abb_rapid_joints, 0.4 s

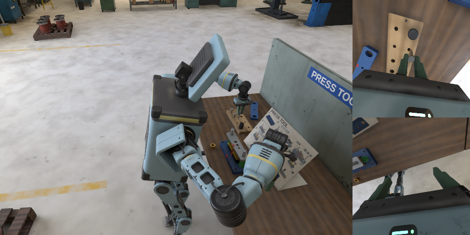R joints 131 73 -101 121 107 -100 50, 345 -349 316, 0 0 -100, 0 -100 0, 110. L joints 95 58 -92 92 87 -83 -49, 486 365 134, 0 -1 -100, -99 -10 0, 17. Torso joints 505. Base. Camera -54 -941 1087, 5 80 -60, 100 -6 0
T_ROB_R: MoveAbsJ [131.1,72.7,-101.0,121.5,107.3,-100.4,49.6], vmax, fine, tool0;
T_ROB_R: g_MoveTo 110.0;
T_ROB_L: MoveAbsJ [95.2,57.5,-92.0,92.5,86.9,-83.2,-48.8], vmax, fine, tool0;
T_ROB_L: g_MoveTo 16.6;
Set_torso [505.4];
Set_base [0.0,0.0,0.0];

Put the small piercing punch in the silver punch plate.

T_ROB_R: MoveAbsJ [131.3,72.8,-100.9,121.6,107.4,-100.5,49.7], vmax, fine, tool0;
T_ROB_L: MoveAbsJ [99.2,50.8,-91.8,104.3,88.5,-87.5,-31.0], vmax, fine, tool0;
T_ROB_L: g_MoveTo 0.0;
Set_base [0.0,0.1,0.0];
